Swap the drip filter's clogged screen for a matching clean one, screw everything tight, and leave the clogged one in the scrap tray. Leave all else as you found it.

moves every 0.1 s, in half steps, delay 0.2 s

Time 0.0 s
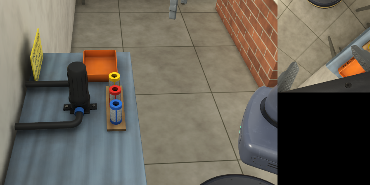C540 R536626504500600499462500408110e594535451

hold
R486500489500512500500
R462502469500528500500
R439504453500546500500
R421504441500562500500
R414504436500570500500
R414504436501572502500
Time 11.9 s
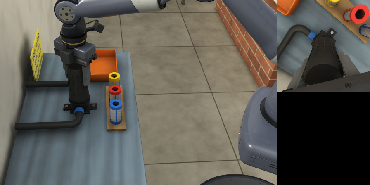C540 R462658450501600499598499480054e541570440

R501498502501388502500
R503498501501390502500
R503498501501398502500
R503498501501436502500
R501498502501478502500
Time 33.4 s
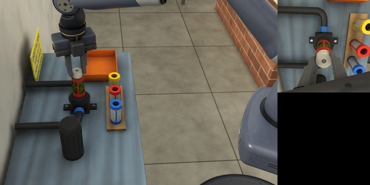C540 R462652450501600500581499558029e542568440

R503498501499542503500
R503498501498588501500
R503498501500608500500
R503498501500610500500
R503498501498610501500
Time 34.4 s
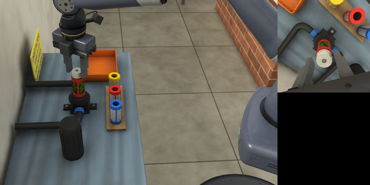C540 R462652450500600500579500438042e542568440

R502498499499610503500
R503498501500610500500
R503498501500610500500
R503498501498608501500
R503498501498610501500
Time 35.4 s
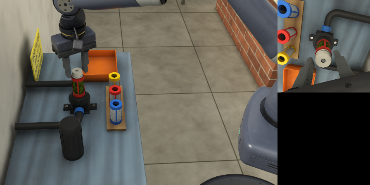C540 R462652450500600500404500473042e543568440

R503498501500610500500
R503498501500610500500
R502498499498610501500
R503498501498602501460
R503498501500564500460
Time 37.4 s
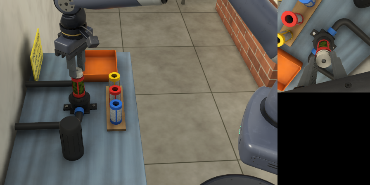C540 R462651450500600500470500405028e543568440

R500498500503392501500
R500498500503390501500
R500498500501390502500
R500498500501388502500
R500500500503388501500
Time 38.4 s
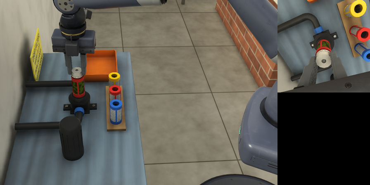C540 R462651450500600500595500532028e542568440

R502500499501434502500
hold
hold
hold
R502500499500500500514
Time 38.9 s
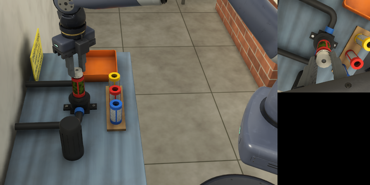C540 R462651450500600500569500572028e543568440

R502500499500506500500
R503500501501546502500
R503496501501588502500
R503496501500606500500
R503498501498608501500
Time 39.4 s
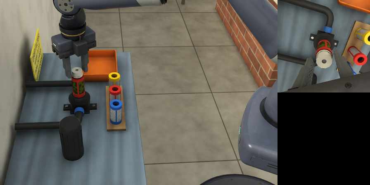C540 R462651450500600500593500536042e543567440

R503500501498610501500
R503498501500608500500
R501498502500610500500
R503498501500612500500
R503498501498612501500
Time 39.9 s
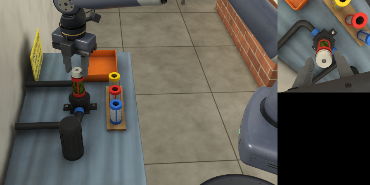C540 R462651450500600500585500447042e542568440

R503498501498610501500
R503498501500608500500
R503498501500610500500
R502498499500608500500
R503498501498610501500
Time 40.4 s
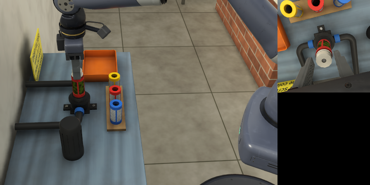C540 R462651450500600500496500400042e542568440

R503498501499608503500
R503498501501608502500
R502498499500612500500
R503498501498610501500
R503498501498610501500
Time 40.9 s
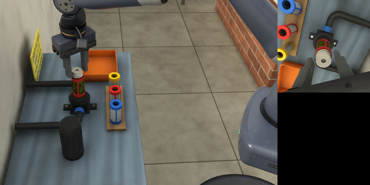C540 R462651450500600500407500462042e543568440

R503498501498610501500
R503498501500608500500
R503498501500610500500
R502498499499610503500
R503498501499604503460
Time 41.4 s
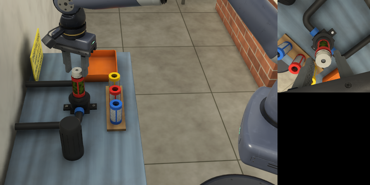C540 R462651450500600500421500561042e542568440

R503498501500564500460
R503500501500516500464
R501498502500458500500
R501498502500412500500
R501498502500392500500
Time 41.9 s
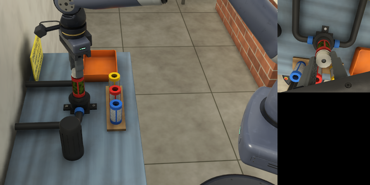C540 R462651450500600500432500573029e543568440

R501498502500388500500
R501498502500390500500
R501498502502388499500
R501498502502388499500
R501500502502390499500
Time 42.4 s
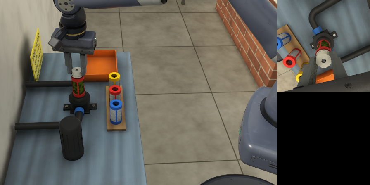C540 R462651450500600500402500478029e543568440

R501500502502388499500
R501500502502388499500
R501500502503390501500
R501500502503390501500
R501500502502390499500
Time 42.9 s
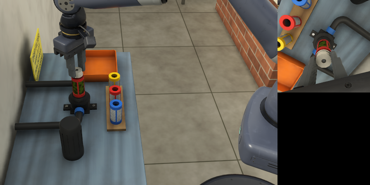C540 R462651450500600499460499408029e543567440

R501500502502388499500
R501500502503388501500
R501500502503390501500
R500500500503388501500
R500500500503388501500
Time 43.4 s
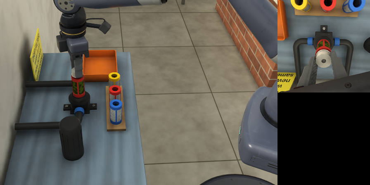C540 R462651450500600499559499419029e543568440

R500500500503392501500
R500500500501388502500
R500500500501390502500
R500500500501392502500
R500500500501390502500
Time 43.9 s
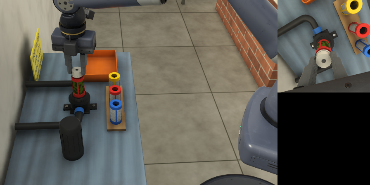C540 R462651450501600500598499520029e542568440

R500500500501396502500
R500500500501436502500
hold
hold
hold
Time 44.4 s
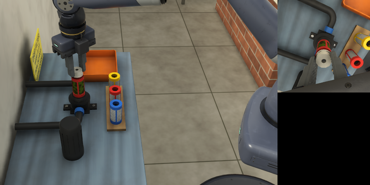C540 R462651450501600500569499572029e542568440

R500500500501500502513
R500500500501506502500
R503500501499546503500
R504498500499588503500
R503496501500606500500
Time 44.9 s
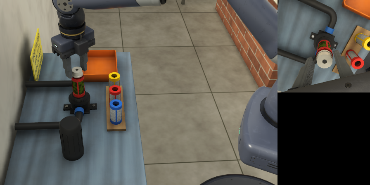C540 R462651450500600500578500562042e543568440

R503496501500610500500
R503498501498610501500
R503498501498610501500
R503498501500612500500
R503498501500610500500
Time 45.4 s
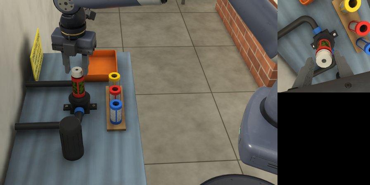C540 R462651450500600500589500455042e543568440

R503498501500608500500
R503498501498610501500
R503500501499612503500
R503498501500610500500
R502498499500608500500
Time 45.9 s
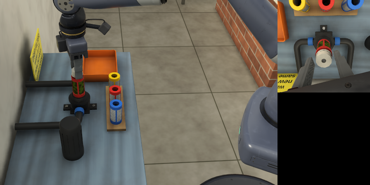C540 R462651450500600500516500401042e543567440

R502498499498610501500
R503498501498612501500
R503498503500612500500
R503498501500610500500
R502498499499610503500
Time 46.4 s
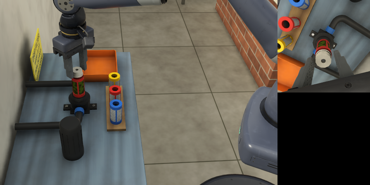C540 R462651450500600500417500444042e543568440

R503498501499610503500
R503498501500610500500
R503498501500608500500
R503498501498610501500
R503498501498610501500
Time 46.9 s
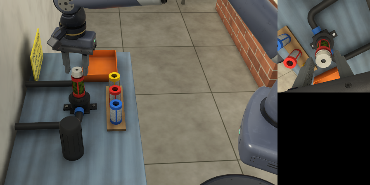C540 R462651450500600500410500543042e543568440

R503498501500602500460
R502498499500564500460
R502498499501516502461
R503498501501458502500
R503498501500412500500
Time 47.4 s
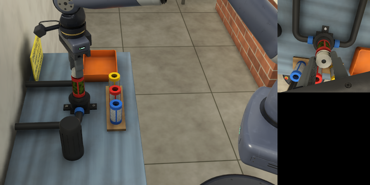C540 R462651450500600500448500586029e543567440

R501498502500392500500
R501498502500392500500
R501498502502390499500
R501498502502390499500
R501498502500390500500
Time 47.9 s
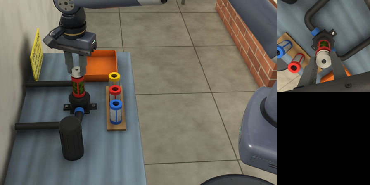C540 R462651450500600500400500509028e543568440

R501498502500390500500
R501498502503390501500
R501498502503388501500
R499498503502390499500
R499498503502392499500
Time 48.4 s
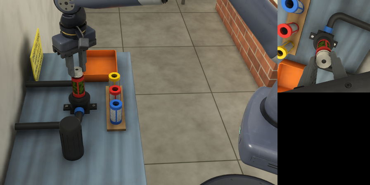C540 R462651450500600500452500412028e543567440

R499498503503392501500
R499498503503388501500
R498498501503388501500
R500498500503390501500
R500498500501392502500
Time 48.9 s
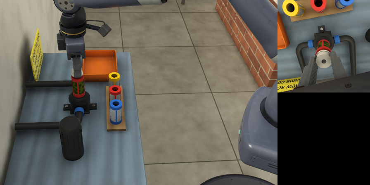C540 R462651450500600500551499414028e543568440

R500498500501390502500
R500498500503390501500
R500498500501390502500
R500500500501392502500
R502500499501390502500
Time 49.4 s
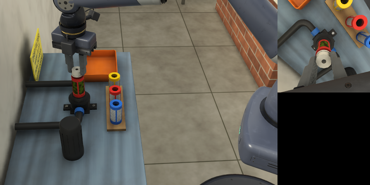C540 R462651450500600500599500490028e543568440

R502498499500390500500
R502498499500396500500
R503494501500436500500
R503490501501478502500
hold
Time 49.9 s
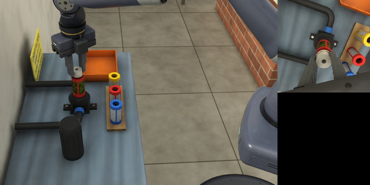C540 R462650450500600500569500572028e543567440

R503496501500500500500
hold
hold
R504474500
R506456495
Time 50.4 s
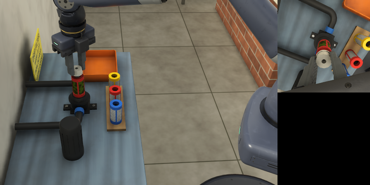C540 R462649450500600500569500572028e543567440

R523468472500496500500
R542494446500494500500
R552514431500494500500
R557530426500496500500
R554542430500496500500
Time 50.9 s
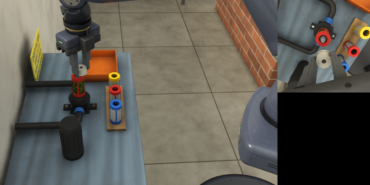C540 R471647438500600500566500575028e550559435

R551548433498494501500
R549552434497494499500
R551552433499494498500
R551554433500494500500
R552556435
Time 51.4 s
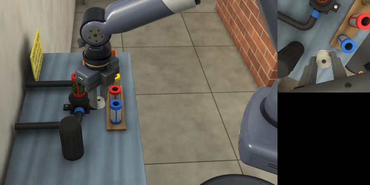C540 R484661419500600500562500578028e554554426

R546560442498496501500
R539564450500494500500
R525558467500496500500
R513546485
R505526498
